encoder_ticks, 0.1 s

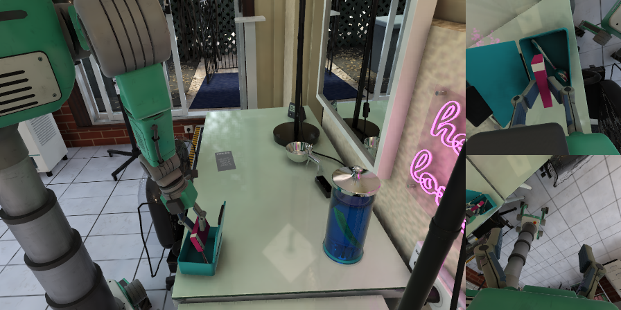R joints 152 10 42 116 -32 -53 56, 387 -105 496, 0 0 -100, 0 -100 0, 116. L joints 99 -14 -4 131 11 43 -45, 284 309 102, 22 18 -96, -73 -62 -29, 16. Torso joints 478. Base. Camera 786 36 657, -66 55 -52, 67 74 -7
3780,2165,2523,3364,1680,1441,2688,116,3178,1891,2005,3542,2173,2536,1534,16,478,0,0,2048

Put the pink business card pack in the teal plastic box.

3779,2166,2524,3363,1679,1439,2689,116,3108,1867,2012,3500,2285,2620,1487,10,477,0,0,2048
